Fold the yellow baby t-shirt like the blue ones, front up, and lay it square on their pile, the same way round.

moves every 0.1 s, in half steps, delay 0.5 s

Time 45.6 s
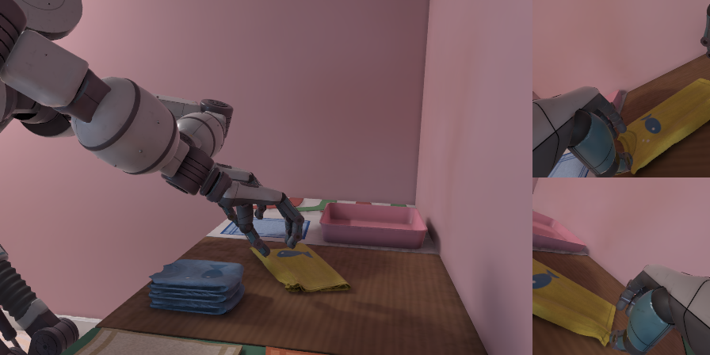C509 R510581520536593508592463516036t521530653i530586654m506586654e399484437 L494580583535593506408536487036t521470653i530414655m506414655e460521690

R482488484503514503500t500499500i500501500 L518494464500524506500t500501500
R482488484503514503500 L519494460500526506500
R480488483503514503500 L519492458500526506500e503484499
R478488483503516503500 L518494455500528506500e504482495
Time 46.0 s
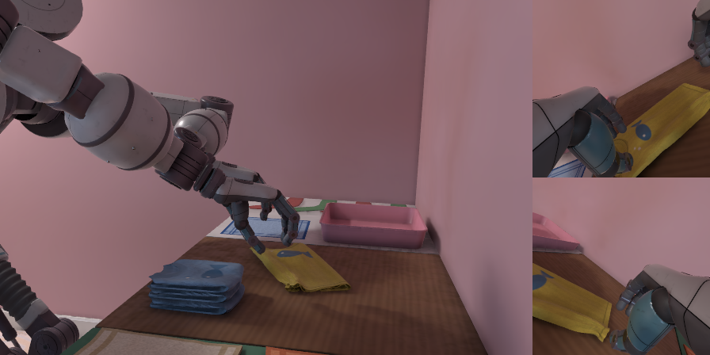C509 R508579518536593506593464509036t521530653i530586654m506587654e397483436 L497579577533594502406533499037t522470653i530414655m506413655e461518690

R479488481503516503500m500501500 L519494453500528506500i500499500m500499500e504486493
R479490481503516503500 L519492453500530506500e504486493
R477492480503518503500 L517494451500530508500e506484494
R477492478503518503500 L515496450500532508500e507488485
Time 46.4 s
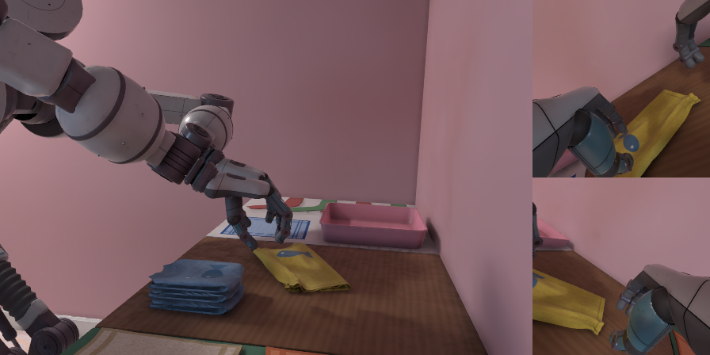C509 R504576514535594505594465498037t521529653i530587654m506587654e393481434 L501578569529596498406529516038t522471653i530414655m506413655e461515689

R477492480505518506500t501499500i500501500m500501500 L514494448500532508500t500501500i499499500e508488481
R477494478505520506500 L514492448500532508500e510480482
R475498480505522506500t500498500 L512494447500532508500
R475498480505526506500t500499500 L510496447500532508500
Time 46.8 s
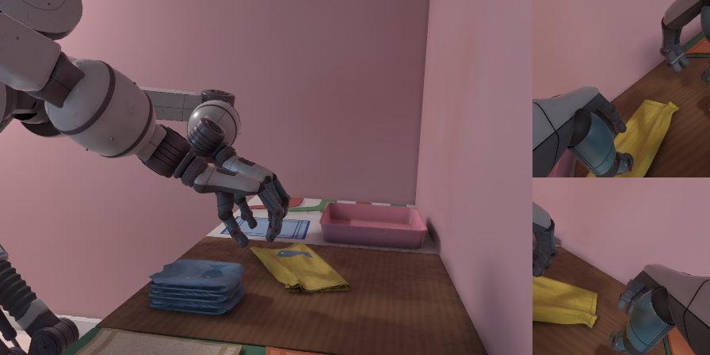C509 R499574510533594504593468485038t521529653i530587654m506588654e390480432 L505577558523597494410524536038t521471653i530413655m506412655e463512687

R477494478506532506500 L509492444500532508500m500499500
R477498478508536507500 L506496447500532508500e514480462
R477500480508534507500t500499500i500501500m500501500 L505496445500530506500e515478459
R477500480506534506500 L505494445500528506500e515480459
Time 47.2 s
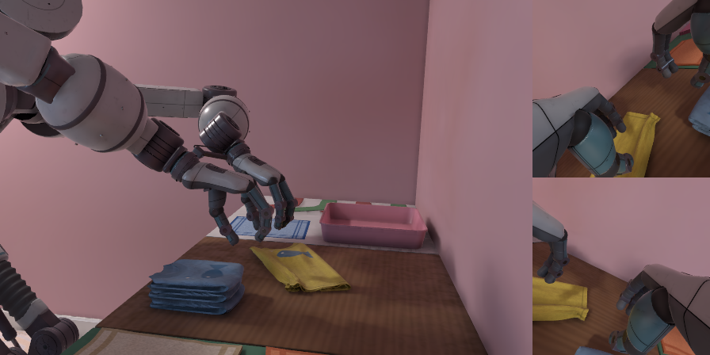C509 R493573505530595503591472471040t521528653i530588654m506588654e387479430 L507576547515598490419518556039t521472653i529412655m506412655e465508682

R479500481506534508500 L503498444501528509500t500501501i500499500e515482450
R481498480506532508500 L504496447500528506500
R483496482506530506500 L504494447500528506500t500501500
R478502483506528506500 L501500450500528506500
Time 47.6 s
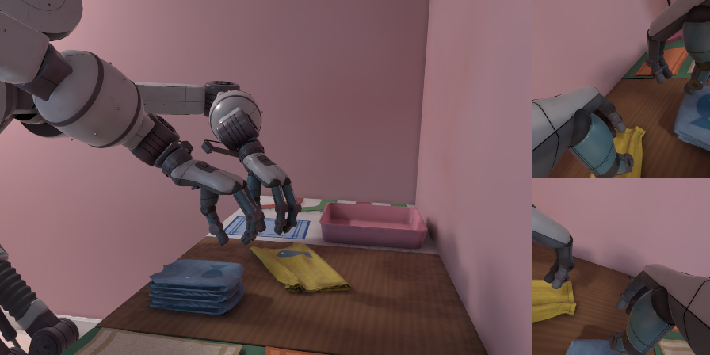C509 R489572501527596502583478448040t521528653i530588654m506589654e387478431 L509574536508599488433514573040t521472653i529412655m506411655e468504674

R480498483506528506500 L501494448500526506500m500499500
R483500482505526506500 L501496450500524506500t500501500e511512451
R484500485505524506500t500499500i500501500m500501500 L500496452500524506500e511512445
R486500485505522506500 L499498456500524506500
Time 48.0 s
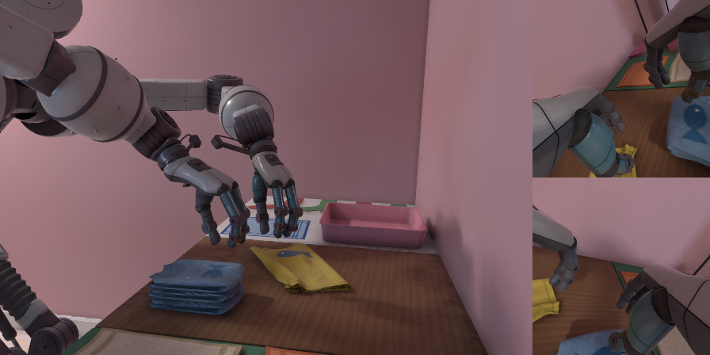C509 R484572497523597501569484429042t521527653i530589654m506589654e389477432 L509574524500599489449510586041t521473654i529411655m506411655e471502664

R487496488505520504500 L497494455501522504500i500499500
R486502490503516503500 L495502461501520504500
R490500491503514503500 L497498461501520504500
R492500491503512503500 L496500465501518504500
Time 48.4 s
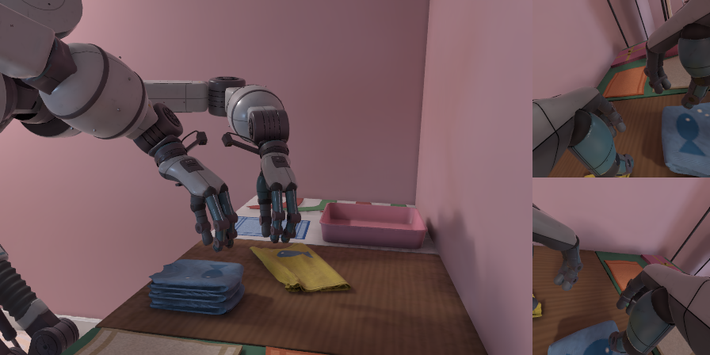C509 R480573493519598501555490417042t521527653i530589654m506590654e389478432 L509573514494599490466507594042t521473653i529411655m505410655e474504653

R494500494501510503500 L497498468501516503500
R495500496501506503500 L498500472501512503500
R498498499499504502500 L497500476499512502500e500506466
R499500497500502500500 L498498480499510502500e500504473
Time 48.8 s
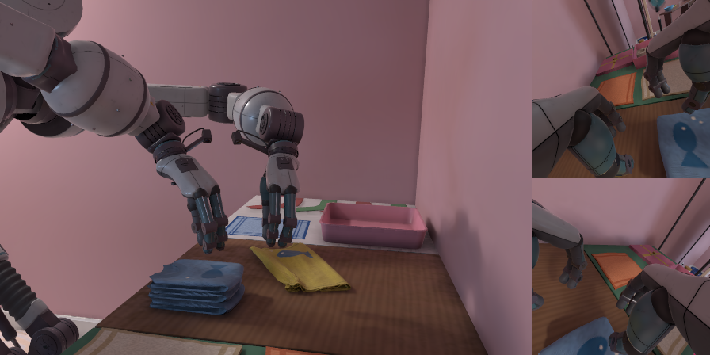C509 R477572491518598502544494410043t521526653i530590654m506590654e389477432 L508572505489599492480506598043t521474653i529410655m505410655e475509643

R500500500 L496498484499508502500
L497502489
L500500494500502500500
L499500497
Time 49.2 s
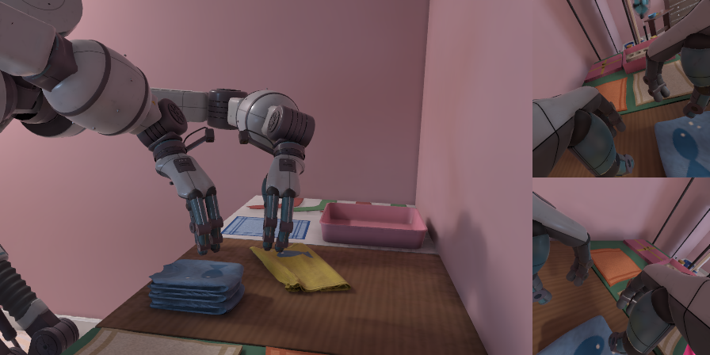C509 R476572490516599502539496408043t521526653i530590654m506590654e389477432 L507572499486599494491505599043t521474653i529410655m505410655e475512634

hold
hold
hold
B500501500
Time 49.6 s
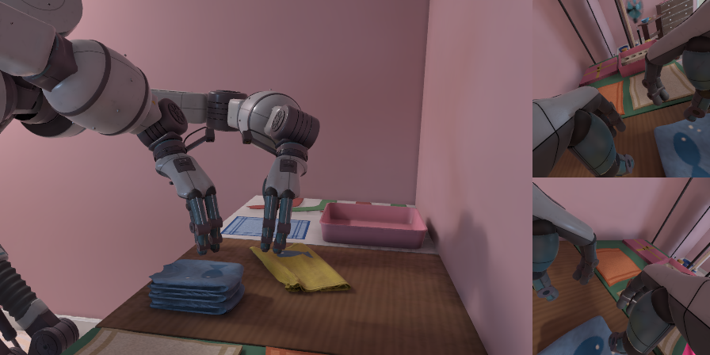C509 R476572490516599502539496408043t521526653i530590654m506590654e389477432 L507572497485599494494505600043t521474653i529410655m505410655e475513631

B501504500
B502508500
B503512500
B503517500
B504521500
B504524500
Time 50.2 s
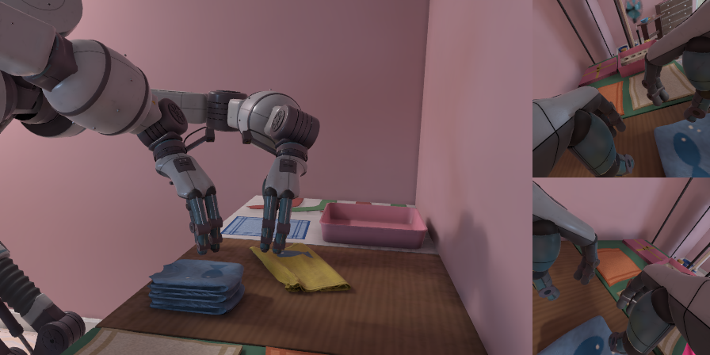C509 R476572490516599502539496408043t521526653i530590654m506590654e389477432 L507572497485599495495505600043t521474653i529410655m505410655e475513631

B505527500
B506530500
B506533500
B506535500
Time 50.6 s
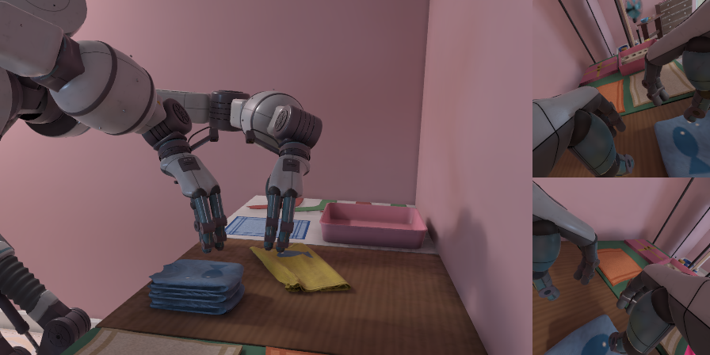C509 R479572495516599502539496408043t521526653i530590654m506590654e392477438 L509572502485599495495505600043t521474653i529410655m505410655e478513637

B507537500
B507538500
B507539500
B508540500
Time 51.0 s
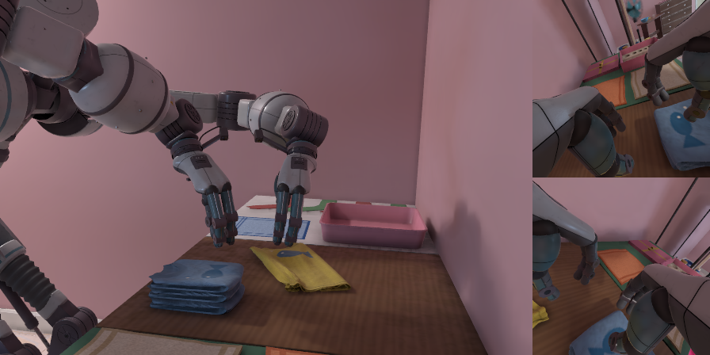C509 R484572506516599502539496408043t521526653i530590654m506590654e397477450 L514572513485599495495505600043t521474653i529410655m505410655e484513649

B508540500
B507539500
B507537501
B507536501
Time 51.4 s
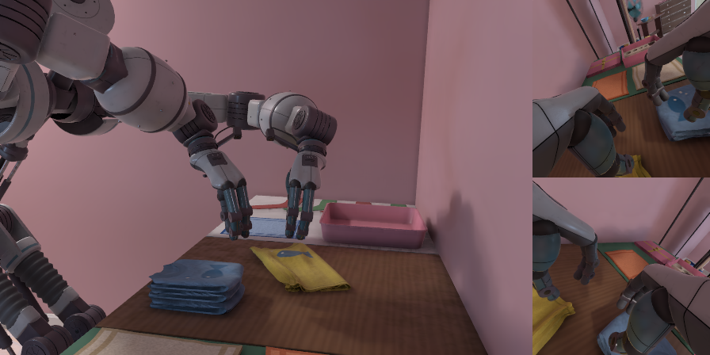C509 R490572520516599502539495408043t521526653i530590654m506590654e404477464 L521572527485599495495505600043t521474653i529410655m505410655e491513663

B507534500
B506532499
B505530500
B505527500
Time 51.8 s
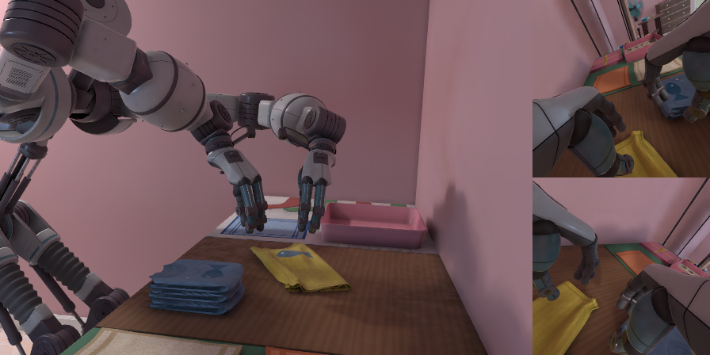C509 R498572536516599502539495408043t521526653i530590654m506590654e412477480 L529572543485599494495505600043t521474653i529410655m505410655e498513679

B504523500
B504519500
B503515500
B502511500
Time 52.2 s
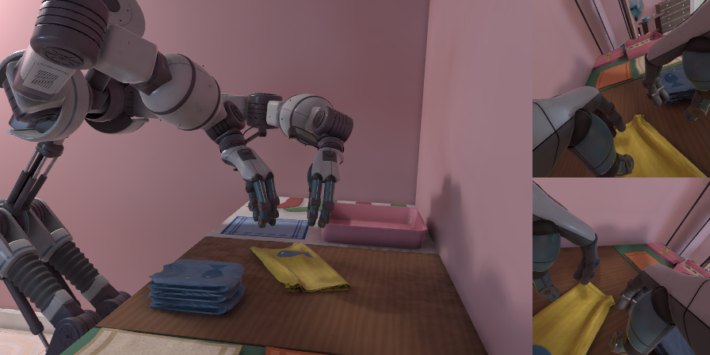C509 R504572549516599502539495408043t521526653i530590654m506590654e418477492 L535572556485599494495505600043t521474653i529410655m505410655e504513691

B501507500
hold
hold
hold
